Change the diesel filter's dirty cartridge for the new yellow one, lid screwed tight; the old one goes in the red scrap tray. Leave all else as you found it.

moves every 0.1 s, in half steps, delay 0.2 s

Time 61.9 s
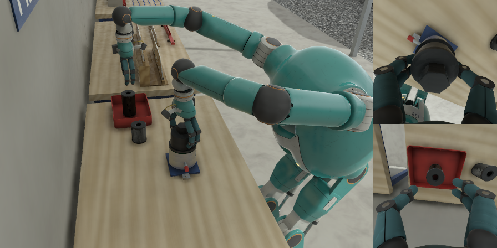C534 R453652563500600500536500407069t500456646i512543647m488543647e516605600 L508668484501600500455500589071t500545645i512457646m488457646e560606430

L496500498501618502500
L496498498501618502500
L496498498501616502500e501508494
L496500498501616502500
L497498500501614502500
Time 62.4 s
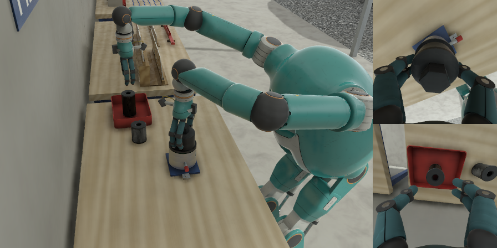C534 R453652563500600500536500407069t500456646i512543647m488543647e516605600 L508668484500600500560500580071t500545645i512457646m488458646e559610429

L497498500502600499500
L497498500502582499500
L497498500500560500500
L498498501500540500500t500472495i500522497m500522497
L498498501500522500500t500490500i500508500m500507500
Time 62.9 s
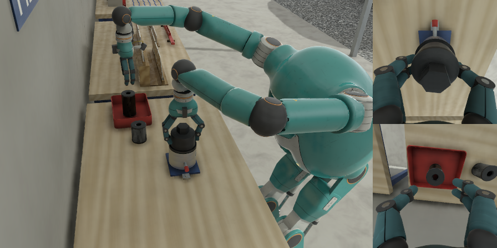C534 R453652563500600500536500407069t500456646i512543647m488543647e516605600 L508668484500600500600500501071t500545645i512457646m488458646e559614429

L498498501500510500500t500501500i500499500m500499500
Lt500502500i500498500m500498500
Lt500503500i500497500m500497500
L500500500t500503500i500496500m500496500
L500500500500492500500t500506500i500493500m500492500e501490502
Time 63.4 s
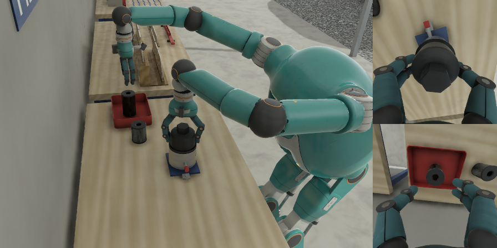C534 R453652563500600500536500407069t500456646i512543647m488543647e516605600 L508668484500600500599500486076t500549645i512455646m488456646e559614429

L500500500500450500500
L500500500500406500500t500502500
L500502500502388499500
L500500500502386499500
L500500500500384500500
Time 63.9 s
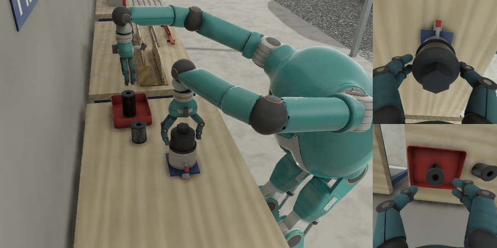C534 R453652563500600500536500407069t500456646i512543647m488543647e516605600 L508668484500600500590500543088t500554645i512449647m488448646e559612429

L500500500500384500500e502480503
L500500500500384500500
L500500500500384500500
L502502499499384498500
L500498500500384500500
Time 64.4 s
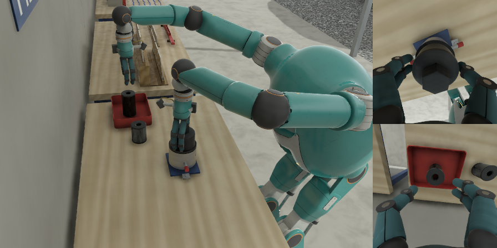C534 R453652563500600500536500407069t500456646i512543647m488543647e516605600 L508668484500600500502500600088t500554645i512448647m488448646e560608430

L500500500500384500500e504482505
L500500500500384500500
L500498500500384500500
L500500500500384500500
L500500500500384500500e503478510
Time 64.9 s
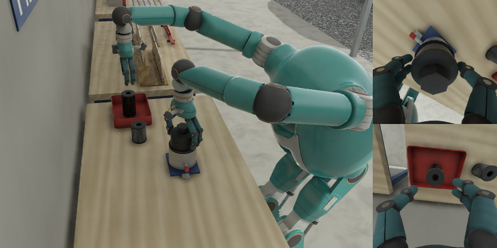C534 R453652563500600500536500407069t500456646i512543647m488543647e516605600 L508668484500600500412500547088t500554645i512448647m488448646e560604431

L501500502500384500500
L500498500500384500500
L500498500500384500500t500498500i500502500m500502500
L500500500502384499500
L500500500500384500500e504478512
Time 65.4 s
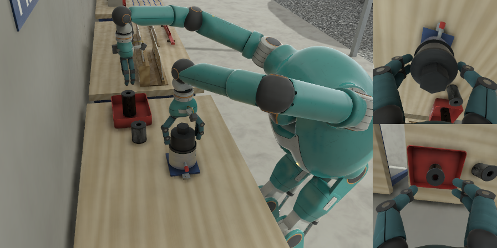C534 R453652563500600500536500407069t500456646i512543647m488543647e516605600 L508668484500600500419500442088t500553645i512449647m488448646e562598433

L500502500500384500500
L500500503500392500500t500496500i500504500m500505500
L500500500500430500500i500505500
L500500500500472500500i500505500m500505500
Lt500497500i500505500m500505500
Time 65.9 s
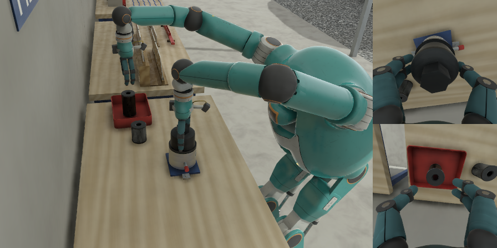C534 R453652563500600500536500407069t500456646i512543647m488543647e516605600 L508668484500600500501500400080t500549645i512452646m488453646e563593436

Li500505500m500505500
Lt500497500i500501500m500501500
Lt500495500i500505500m500505500
Lt500481499i500515499m500515499
Lt500469495i500525497m500525497
L500500500500508500500t500466493i500528496m500528496
L500500500500542500500t500464491i500530494m500530494
L499500498500580500500
